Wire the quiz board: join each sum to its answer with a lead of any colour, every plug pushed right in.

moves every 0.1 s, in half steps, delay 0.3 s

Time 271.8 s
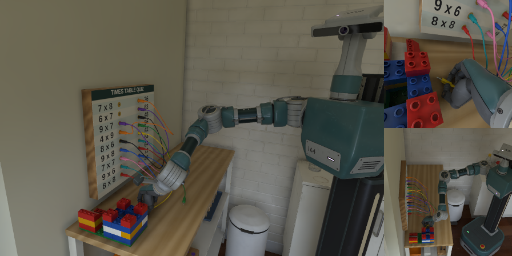C515 R462626423479597487447500585000t519536605i519556607m507545563r490541557l478541551e523547474

R585440498480522502500i501496498m500500501r499502500
R598448477480524502500t500504498
R600454461480524502500l500500501
R594454458480522502500t500505497i501495497
R582450463482520501500
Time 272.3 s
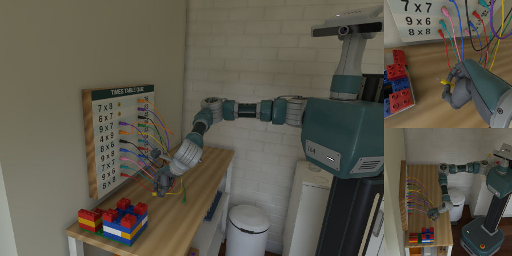C515 R477610426475594478460510591001t518535606i519556608m507546562r490543555l478542550e526540487

R560446476482520501500
R535442488481522504500t500507498i501493497e500466504
R506436506481522504500
R481430518482522501500e515458533
R457426533482520501500t500505498e520462542
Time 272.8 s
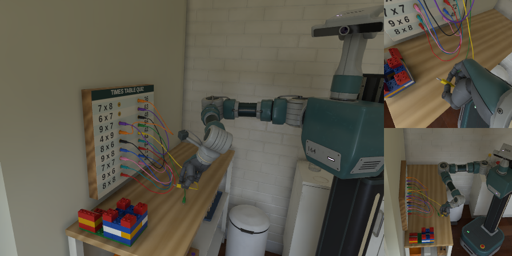C515 R497596418467589468478526594000t518535605i519556608m507546562r489544556l478542551e526539488

R438424541480520502500t500503498i500496497
R429422545480520502500t500502499i500496498m500499502r500499501l501499501
R428420547481522504500r500499502
R428420547481522504500t500504498i501496498
R428420547481520504500t500505498i501495497r501500500
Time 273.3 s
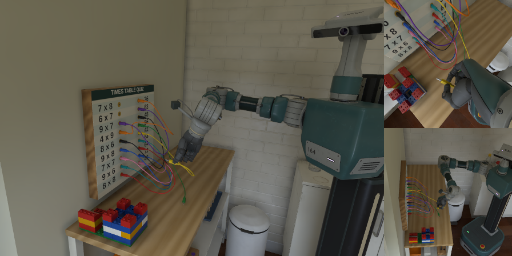C515 R487577425457581460496542591000t518535606i519556608m507545562r489544556l478542551e530529497

R428420547482520506500i501494497m500500499r500500499
R427422546482520506500t500506497i501494496
R429426545483520503500t501507497i502493496r500501499l500500499
R431436544483520503500
R434464537484520505500i501493496
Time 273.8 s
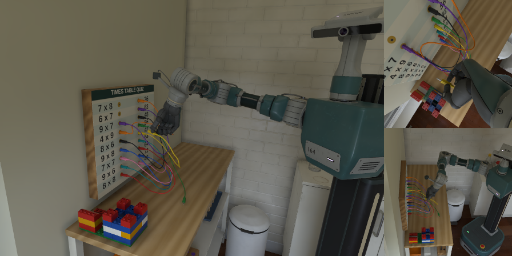C515 R466555438447573456511557581000t518535606i519556608m507545563r490542557l478541552e534523503

R437492531486518504500
R449510521489514504500
R467514510493508504500
R487510505497504502500
Rt500504498i501495497
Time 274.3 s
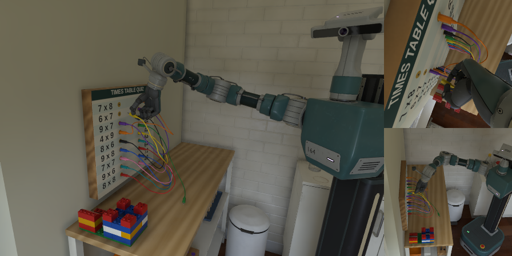C515 R447545449438565456523569569000t518536606i519556608m507544563r490543556l478541551e533521500

Rt500502499i501497498l501500501
Rm500500501r500499501
Rm500500502l501500502
Rr500499502
hold
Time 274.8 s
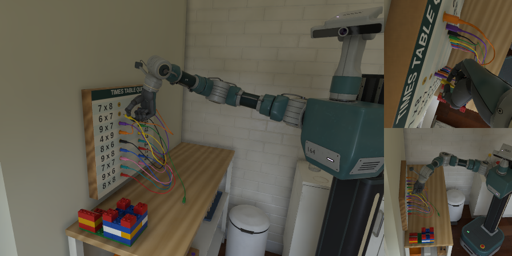C515 R444547450436563456524571567000t518535606i519556608m507544563r490543556l478541551e532522499

hold
hold
R495500499500502500500
R488500500499504498500
R488500500
R491498501
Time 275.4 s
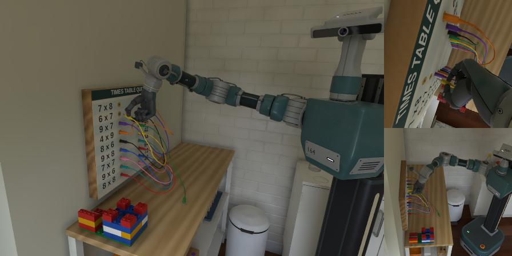C515 R444547450436563456524571567000t518535606i519556608m507545565r490542558l479541553e532522499

R495498503
R497498502
R498498501
R498498501
R501496502501502502500
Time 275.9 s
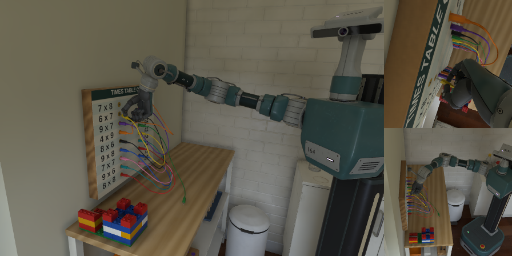C515 R440547451436564457526571566000t518535606i519556608m507545565r490542558l479541553e531522496

R504492502502502503500
R503492505503504505500
R503492505501504506500
R503492505500504504500
R503492505502504503500t501504498m500500501
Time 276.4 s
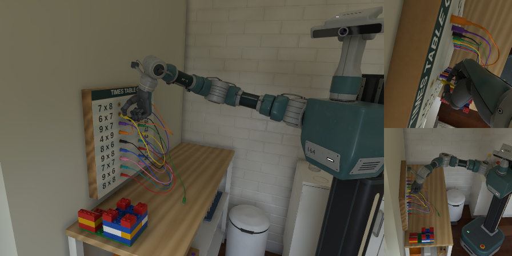C515 R440547451435563458526570566000t518535606i519556608m507545565r490542558l479541553e531521496

hold
hold
hold
R500498500t501506497i501494497l500499501
Rt502510494i502490494
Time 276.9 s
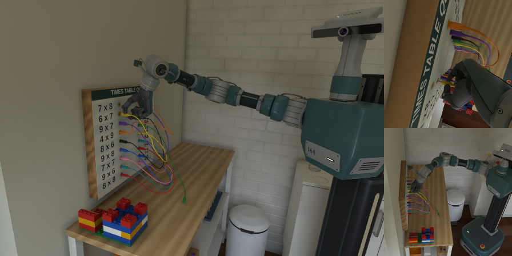C515 R440545453431561461525570566001t518535607i519556608m507544566r490542558l479541553e531521497

R496498500t502515492i502486492m500500499r500500499l500500499
R493500500t503517490i503484489m500500498r499501498
R491500501t503519488i502482487l500501498
R491498501t504521486i503480485m500500498
R490498503t505523484i505478484r500500499
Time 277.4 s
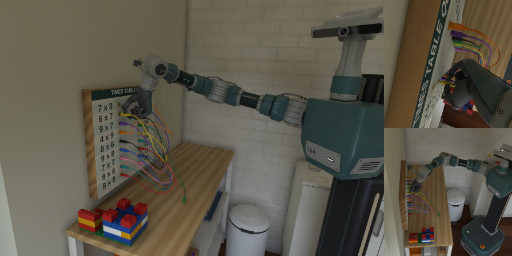C515 R439545453431562461526570566001t518535606i520557609m507545565r490542558l478541553e531521497

R489498504t505524483i505478483
R487500505
R489500504
hold
hold
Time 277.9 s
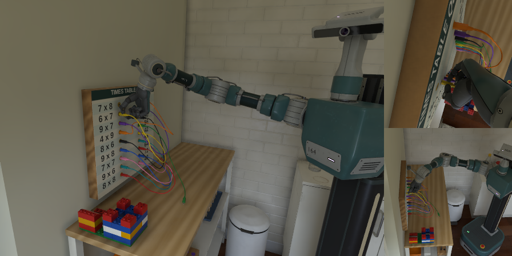C515 R437545454432562461526570566000t517535607i519556608m507545563r490543556l478541551e530521495

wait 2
R498500501
R503500498
R505500497
Rt505519487i504482488
Rt501507497i501493497
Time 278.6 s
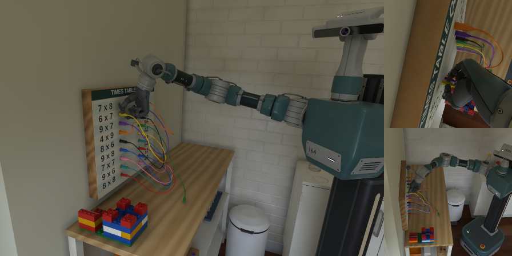C515 R437545454431561461525570566000t516535607i519556608m507545563r490543556l478541551e530521495

Rt500499500i500501500
Rt500499500
Rt500498500i500503500
R503498498t500497500i499503500
Rt500494500i499507500m500500502r500499501l500499501
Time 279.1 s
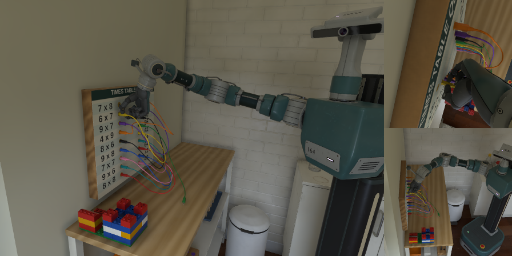C515 R437546454431561461525570566001t516534607i519556608m507545563r490543556l478541551e530521496

Ri499507500m500499506r500498504l500499504
Rt501498500m500498507r500499504l500499503
Rm500499507r500497504l501499506
Rm500500505r500499505
Rm500501504l501499504
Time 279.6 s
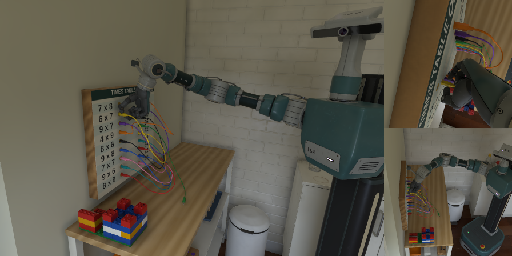C515 R437546454431562461525570566011t516528607i518564608m507544567r490541559l478540554e530521496

Rr500501503
Rr500500502
hold
R504496500r500500501
R513488506
R525480511501496502500
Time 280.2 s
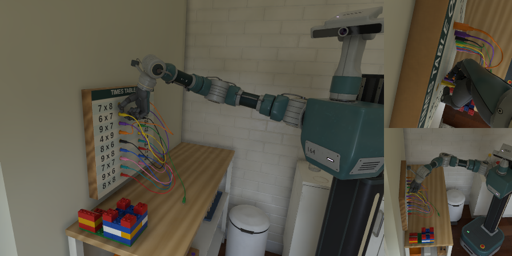C515 R437545454431562461525570566011t517529607i517565608m507544574r490540565l479539559e530521496

R551476507508482502500
R574480500516466504500
R588500492522456506500e541502562
R592524487524452505500
R591540485525452504500
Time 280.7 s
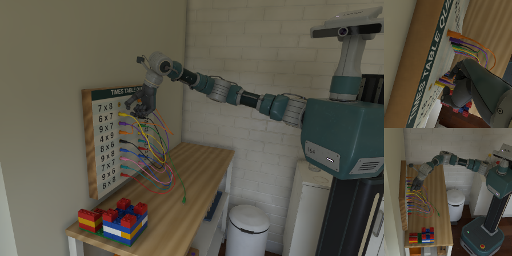C515 R444542455434562458518568571011t517529607i517565608m507544574r490540566l479539559e533520501

R590548486526450505500
R587554486525450506500
R581558487524450505500
R573564489525452504500
R564572490526452505500
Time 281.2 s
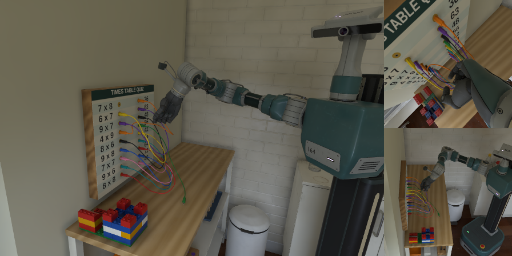C515 R469550452452570447479549584011t517529607i517565608m507544574r490540566l479539559e545524517

R554578493525450506500
R545586497524450505500
R537592499524452505500
R532596499525452506500
R531598500525452506500e524514516
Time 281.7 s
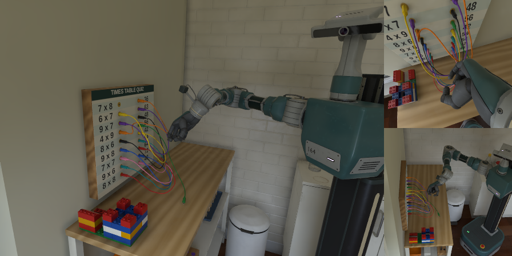C515 R487570450472581448440528575011t517529607i517565608m507544574r490540566l479539559e556530527

R531598500525452506500
R530598499525452506500
R530600499524452505500
R522594498522454506500
R515584498520458507500
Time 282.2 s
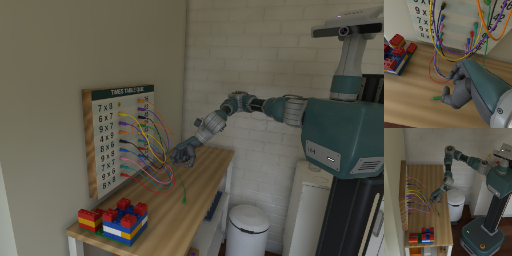C515 R495597451490591459411510544011t517529607i517565608m507544574r490540566l479539559e562536531

R508564498516468504500
R503544498511478503500
R503520498
R503506501501498502500
hold
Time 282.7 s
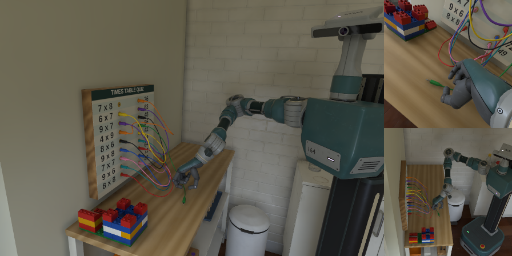C515 R500618451498597474401501512011t517529607i517565608m507544574r490540566l479539559e561541530

R502498499
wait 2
R499510475
R497520455e458514469
R497524460e462512471
R499518482
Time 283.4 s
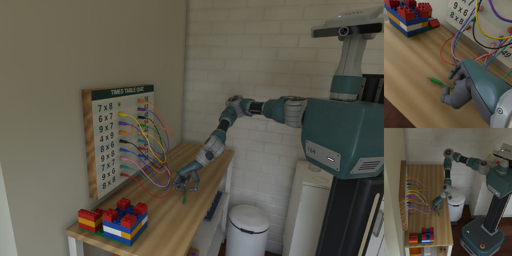C515 R500621451498597476400500507011t517529607i517565608m507544574r490540566l479539559e561542530

R502518496
R502516499
R502510499
hold
Rt500503500i500497500
